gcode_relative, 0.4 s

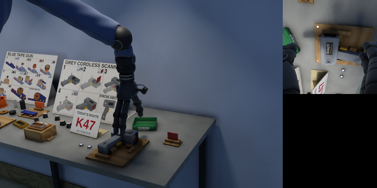R 553 -728 938, 0 -1 -100, -80 60 0, 152, tips 0 -91 176, 15 90 178, -15 90 178. Camera -708 -585 1520, 93 -14 -34, -17 -98 -5

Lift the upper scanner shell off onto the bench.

G91 G1 X0.3 Y0.0 Z-17.8 A0.5 B-0.1 C0.0 S123.5
M100 (thumb) 0.0 13.5 -0.1
M100 (index) 0.0 -15.5 -0.1
M100 (middle) 0.0 -15.8 0.0
